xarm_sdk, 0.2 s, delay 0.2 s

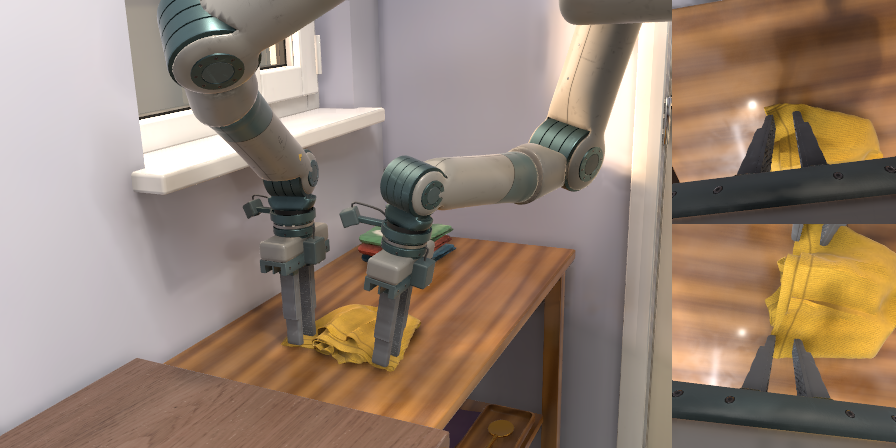R 361 105 798, 19 0 -98, 0 -100 0, 26. L 518 90 797, 0 0 -100, 0 -100 0, 27. Base. Camera -99 1024 1285, 48 -83 -27, -87 -49 -5
right.set_servo_cartesian([361.1, 104.6, 797.9, 180.0, -11.1, -0.1])
right.set_gripper_position(172)
left.set_servo_cartesian([517.7, 90.2, 796.6, -180.0, 0.2, -0.1])
left.set_gripper_position(178)
base.move(0.0, 0.0, 0.0)

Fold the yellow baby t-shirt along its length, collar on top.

right.set_servo_cartesian([361.3, 100.8, 796.5, 180.0, -11.1, -0.2])
right.set_gripper_position(133)
left.set_servo_cartesian([517.3, 86.8, 796.2, -180.0, 0.2, -0.1])
left.set_gripper_position(132)
base.move(0.1, 0.0, 0.0)
